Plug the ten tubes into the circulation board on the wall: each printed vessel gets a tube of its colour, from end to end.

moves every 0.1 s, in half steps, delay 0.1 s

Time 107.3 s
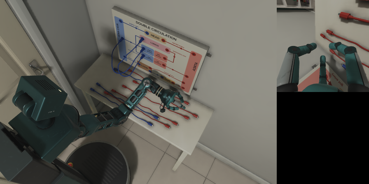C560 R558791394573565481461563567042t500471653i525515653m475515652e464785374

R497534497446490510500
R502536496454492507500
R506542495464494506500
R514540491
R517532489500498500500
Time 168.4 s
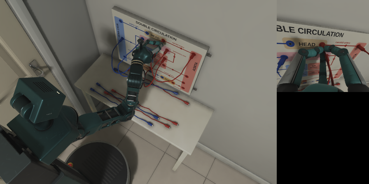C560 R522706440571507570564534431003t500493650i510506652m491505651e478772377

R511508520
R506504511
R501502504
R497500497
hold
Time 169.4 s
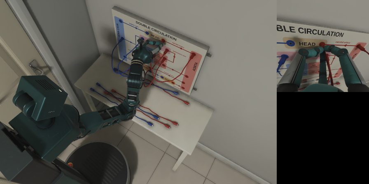C560 R522706439571509570564534431003t500493650i510506653m491505652e478771376

hold
Rt500498500i496498497m503498497
R500500500t500490502i504502499m496503499
Rt500485502i508505500m491505500
R497500500i509505501m490506501
R497498500i506504501m493504501
R493498501
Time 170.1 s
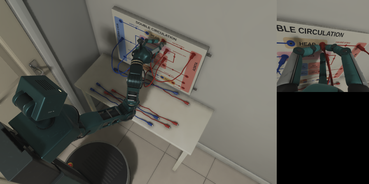C560 R522706439571508570564534431023t500480652i517510652m483510652e478771376

R481494502
R467490501
R450486489
R437484476
R424486467498496501500
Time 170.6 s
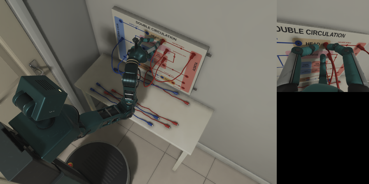C560 R515704439571508570564534431028t500478652i520511653m480511652e477771379

R420490465497488503500
R432500470495476504500
R450514479494468505500
R460522479492464506500
R464528478493464508500
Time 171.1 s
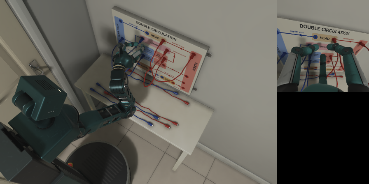C560 R495704431557513581575533443028t500478652i520511653m480511652e481769376

R463536473494464512500
R464546468494464515500
R467554462495466517500
R469562458496470521500
R472572456499474527500
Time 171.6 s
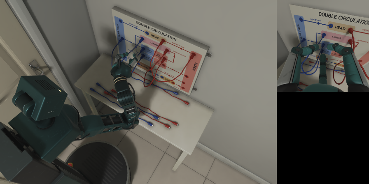C560 R485715424529521593585539464028t500478652i520511653m480511652e482775363

R475580453500478531500
R481588451501484533500
R485592453501492536500
R488592460502498537500
R493594467502502537500
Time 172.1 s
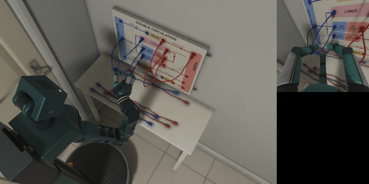C560 R478739410506525597573565479028t500478652i520511653m480511652e459798343

R500594474499506537500
R509594482498508535500
R519592492498508535500
R528590503498508535500
R537590514498510535500
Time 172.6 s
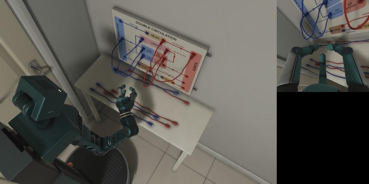C560 R479762405503526597548584476028t500478652i520511653m480511652e438806337

R546588525497512534500
R552582535494510531500
R555576545493510529500
R558566556492508525500
R560558565488506520500
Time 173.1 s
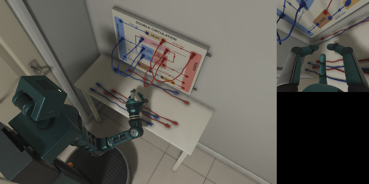C560 R493786414502530595516594470028t500478652i520511653m480511652e435806338

R559548573485506517500
R557540577484506513500
R556532581483504511500
R554528582484504508500
R548526575485502504500
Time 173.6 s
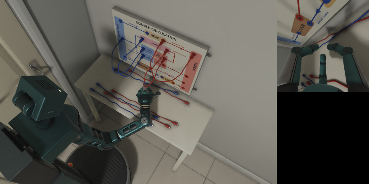C560 R509799434500543590502590457028t500478652i520511653m480511652e451801348

R540528562490502503500
R528530544
R518532529
R512528518
R510522512
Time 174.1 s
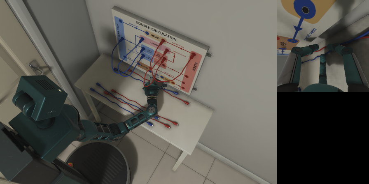C560 R517807447500548588499588452028t500478652i520511653m480511652e459796356

R505516506
R501514502m501500500
R499514498
R495512494i503502501
R489512486m502499500
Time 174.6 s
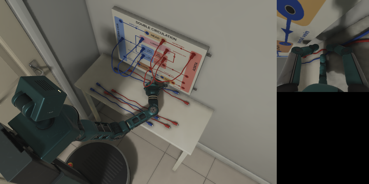C560 R518809448501548588500588452027t500478652i517510652m480512653e460795356

R484512477i503502501
R475512463i503502501
R469512453
R466512445
R463512445i503502501m500500499
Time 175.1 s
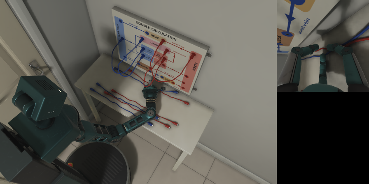C560 R514809441501548588501588452027t500478652i518511652m481511653e455799352

R462512443
R462512443i504502501
R463512445
R467512450
R478512469i504502502
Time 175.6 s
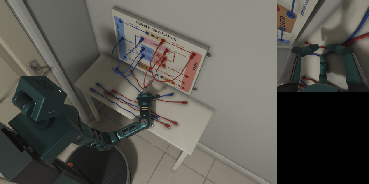C560 R504809426502548588501588452027t500478652i519511652m481511652e442805342

R489512486
hold
hold
R487512484i504503501m499501501
R481510474
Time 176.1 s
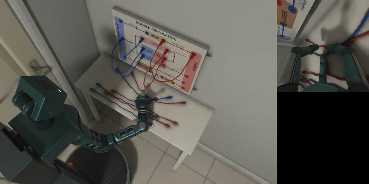C560 R502809424501548588501588452027t500478652i519511652m481511652e440805341

R484498477
R491486489t500497500i508504502m496502501
R496470495t500491500i513507501m491505500
R497458500t500489500i515509500m490506500
R485460517504492505500i506504499
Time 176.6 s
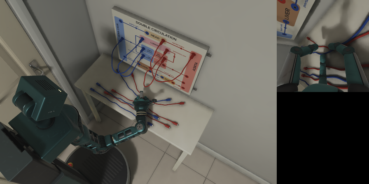C560 R500806420501548588500588452038t500474652i525515654m477513653e438806340

R469470535508482509500t500496500i500500499
R456484551507474512500
R447494559507470512500
R441498566505468509500
R436502567503466503500i499499500
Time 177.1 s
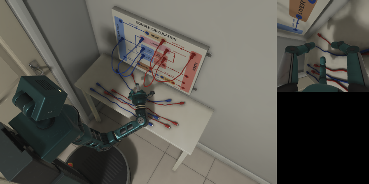C560 R491799430482543588500590456053t500466652i531518653m470517653e443804344

R436504567499466498500
R438508566495468494500
R440510562491470489500
R442510555489474486500
R450508546490478485500
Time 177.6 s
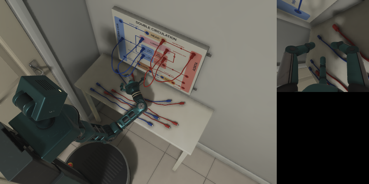C560 R473801448458547578516588456052t500466652i530517653m470517653e449801355

R459506536493482488500
R470504527494486489500
R478502520495490491500
R488500510
hold
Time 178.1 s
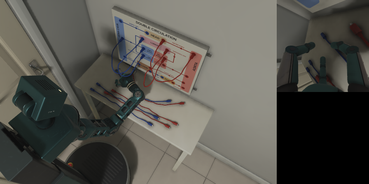C560 R462803457452557567533582453052t500466652i530517653m470517653e451797364

hold
hold
R500500500
hold
R499502506
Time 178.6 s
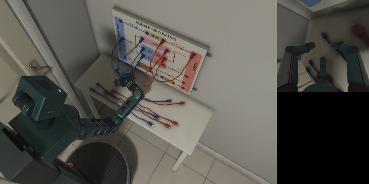C560 R462803457452557566533582453052t500466652i530517653m470517653e451797364

R499506514
R496508524t500506500i495497500m505497500
R492512532t500511500i490494500m510494500
R491516536t500512500i489494500m511494500
R490518539t500506500i495497500m505497500
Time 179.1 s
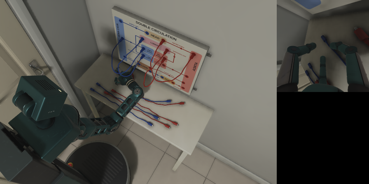C560 R461805462452557566533582453042t500472653i525515653m474515653e451796367

R489518534t500504499i494497498m506496498
R490516526t500502500i498499500m503498500
R491516518i498499499m502499499
R496514511t500504499i495497498m505497498
R497512505t500501500i500500501m501500500
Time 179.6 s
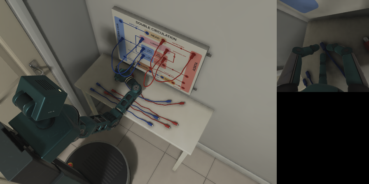C560 R459809470452557566533582453024t500480652i518510652m483510652e451793371

R497510503t500502499i497498499m503498499
R497510503t500501500i501500501m499500501
R498512501t500504500i498499501m502499501
R498512501t500503501
Rt500503501i498499502m502499502
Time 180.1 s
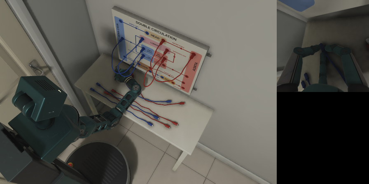C560 R458811471452557567533582454015t500483652i514508651m487508651e451793372

R498512501t500504500i498499501m498501501
Rt500505500i502501501
Rt500505500
Rt500505500
Rt500501499i499499500m501500500
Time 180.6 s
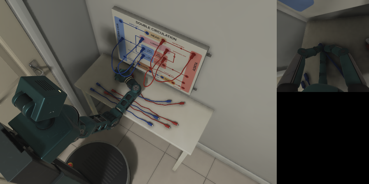C560 R458811471452557567533582454008t500489653i511506652m488507651e451793372

Rt500504497i494497498m505497498
Rt500505497i494497497
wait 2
R500506500
R500492500e500482500
R500474500e500464500
R500454500e500454500
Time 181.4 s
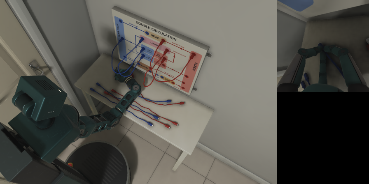C560 R458810471452557567533582453006t500490652i510506651m489506651e451790372

R499450498e500456500
R500454500e500458500
R500468500e500460500
R500484500e500476500
hold
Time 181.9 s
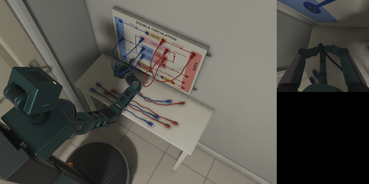C560 R458799471452557567533582453006t500490652i510506651m489506651e451780372

hold
hold
hold
R489504506502504493500
R479510512504510489500
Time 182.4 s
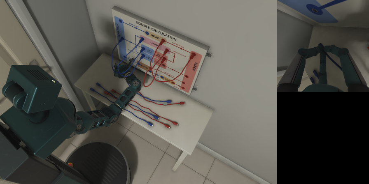C560 R458799471453557567534582453006t500490652i510506651m489506651e451780372

R467516516505514483500
R461514519506516479500
R458512518507518474500
R457506517506518469500
R457500517506518467500
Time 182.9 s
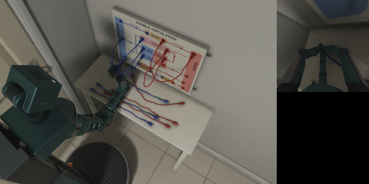C560 R449803476474561575542577452006t500490652i510506651m489506651e441785367

R460494517506516467500
R463490512506512467500
R468486508506512467500
R473480504506512467500
R477474500506510467500
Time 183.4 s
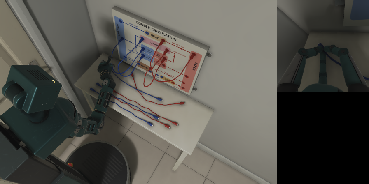C560 R440800479504560580558563449006t500490652i510506651m489506651e431789362

R482464497506510467500
R484456493506510467500
R487440490508510468500
R491426489508512468500
R493412488507514471500
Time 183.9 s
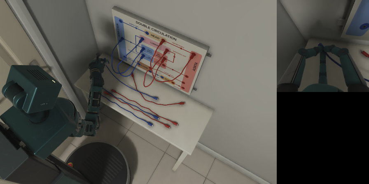C560 R436785477531549582571545446006t500490652i510506651m489506651e425790360

R493404488507516477500
R494398487506516485500
R496398485507516489500
R500398484509518495500
R505400483508520501500
